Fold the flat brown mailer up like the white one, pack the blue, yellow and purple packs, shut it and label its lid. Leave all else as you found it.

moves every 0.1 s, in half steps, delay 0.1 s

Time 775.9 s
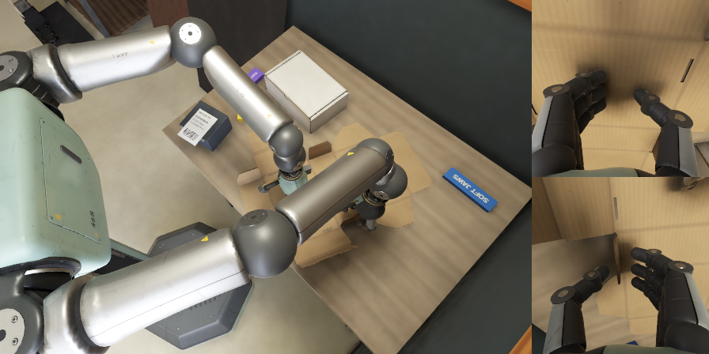C566 R537726318488599502466494594029t500476645i523522647m500522647r477522646e484626277 L494739339501600499466501594037t500527645i523474647m500473647r477473647e445632385

Li500498501m500500501r500497500
hold
hold
hold
R498500500 Lt500508501i500497500r500499500
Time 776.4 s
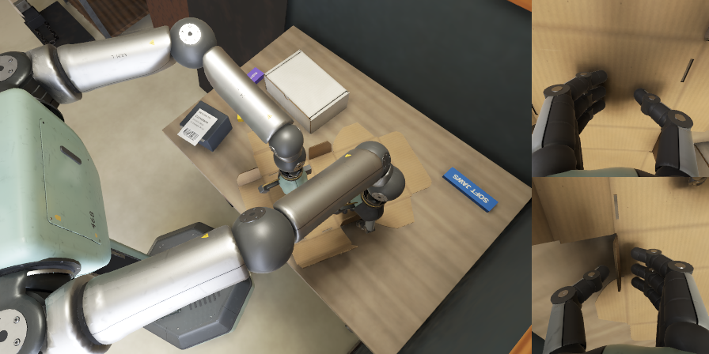C566 R537728318488599501466495594029t500476645i523522647m500522647r477522646e483629280 L494739339501600499466501594037t500528645i523474647m500473647r477471647e445632385

Rt500503500i500497500m500497500r500497500
Rt500505500i500495500m500495500r500495500 Lr500501500
Rt500505500i500495500 Lt500508502i500497501m500500501
Rt500505500i500495500m500495500r500495500
Rt500505500i500495500m500495500r500495500 Lt500508502
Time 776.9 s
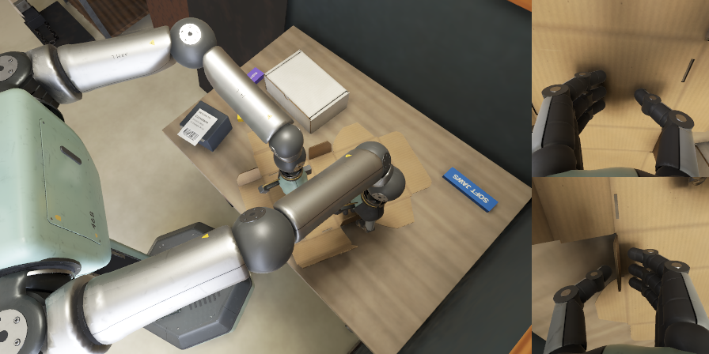C566 R537728318488599501466495594020t500480645i523517647m500517647r477517646e483630280 L494739339501600499466501594037t500528645i523473646m500473647r477472647e445632385

Rt500505500i500495500m500495500r500495500 Lr500501500
Rt500505500i500494500m500495500r500495500
Rt500505500i500494500m500495500r500495500 Lr500502500
Rt500505500i500494500m500495500r500495500
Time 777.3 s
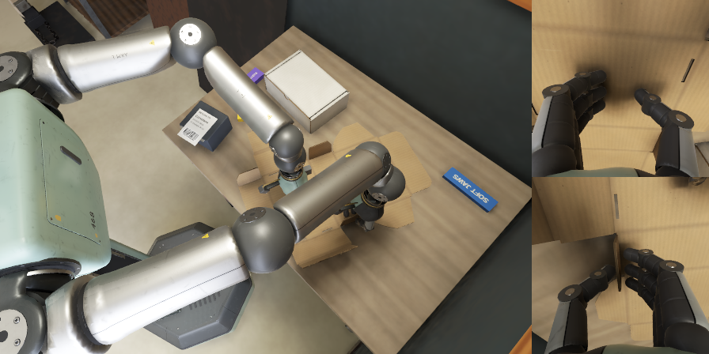C566 R537729318488599501466495594009t500486645i523511647m500512647r477512647e483630280 L494739339501600499466501594037t500528645i523473646m500474647r477472647e445632385

Rt500505500i500494500m500495500r500495500
Rt500505500i500494500m500495500r500495500
Rt500505500m500495500r500495500
R494502499500500498500t500507497i500496498m500497499r500497499
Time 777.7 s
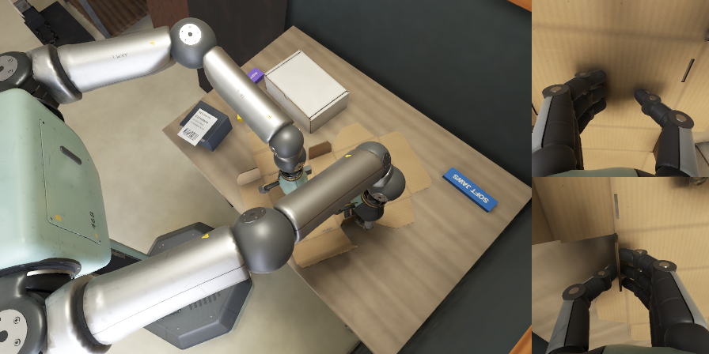C566 R537728318488599501466495594000t500489646i523507648m500507647r477507647e483629280 L494739339501600499466501594037t500528645i523473646m500474647r477474647e445632385

R490500498501500494500t500516491i500492495m500493496r500493496e510496469 Lm500499501
R486498497505500487500t500524485i500487493m500489494r500489494e524490433
R482492496509500477500e530484396
R478488496510498471500t500523487i500486494m500488494r500488494e525494389
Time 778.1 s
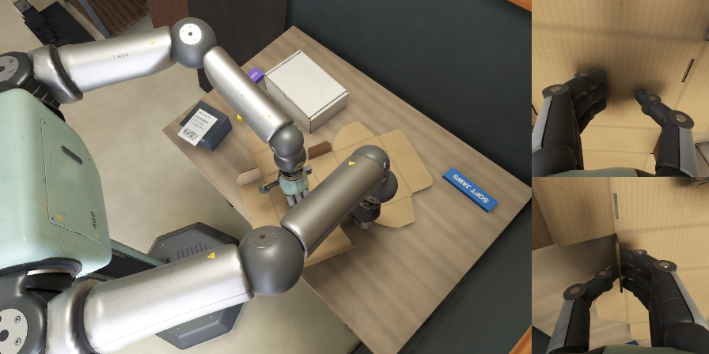C566 R535728318499600505466495594000t500492644i523506646m500506646r477506646e488626265 L494739339500600499466501594037t500528645i523473646m500473647r477474646e445632385

R475486493513498468500e515506387 Li500498501
R471486492514500460500e505508385 L494518507502500500500
R465488491518500453500e500506394
R461490490518500451500 Lt500507502r500499501
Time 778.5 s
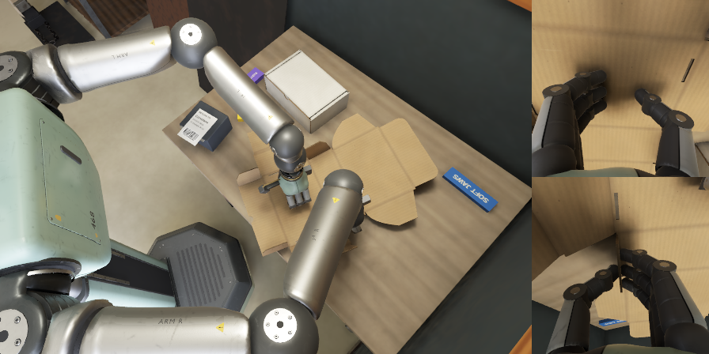C566 R530726316528595515464496593000t500491644i523506647m500506646r477506646e490627241 L494739339500600499466501594037t500529645i523474646m500474647r477474646e445632384

R459492490518500451500
R459498490518498455500
R459500490516498464500
R459504490508500483500 L494518509
